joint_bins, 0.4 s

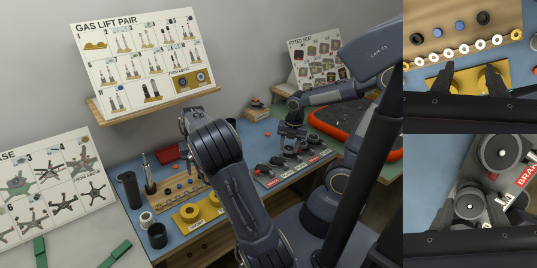R joints -16 -2 -20 123 -24 60 73, 317 -280 824, 0 0 -100, -90 -44 0, 49. L joints -21 20 -1 97 -20 71 0, 430 127 873, 0 0 -100, -47 -88 0, 48. Torso joints 334. Base. Camera -136 539 1507, 65 -51 -56, -63 -77 -4

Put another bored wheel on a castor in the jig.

129 130 127 130 128 124 127 141 128 128 128 128 128 128 128 111 128 128 128 128
